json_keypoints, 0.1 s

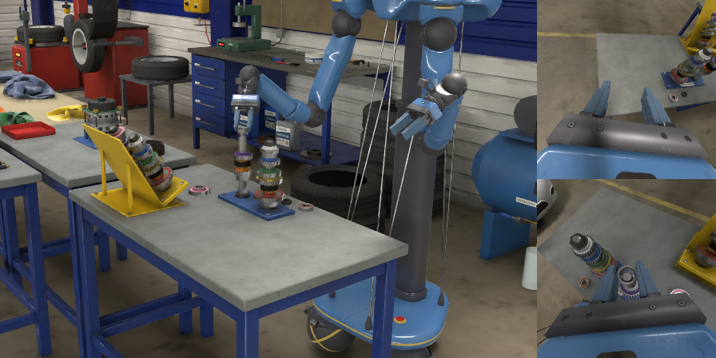R 599 -186 269, 54 51 -67, 69 -72 0, 34. L 427 366 332, 77 -24 -59, -29 -96 0, 55. Base. Camera 2038 1685 815, -61 -73 -30, -77 64 1
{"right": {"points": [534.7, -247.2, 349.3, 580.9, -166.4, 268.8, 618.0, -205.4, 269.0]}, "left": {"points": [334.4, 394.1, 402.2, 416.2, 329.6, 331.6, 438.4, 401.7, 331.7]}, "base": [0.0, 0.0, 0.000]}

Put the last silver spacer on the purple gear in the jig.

{"right": {"points": [535.0, -247.1, 334.0, 592.8, -178.6, 253.6, 606.5, -193.1, 253.6]}, "left": {"points": [334.3, 394.1, 402.2, 416.1, 329.6, 331.7, 438.3, 401.7, 331.7]}, "base": [0.1, 0.0, 0.000]}
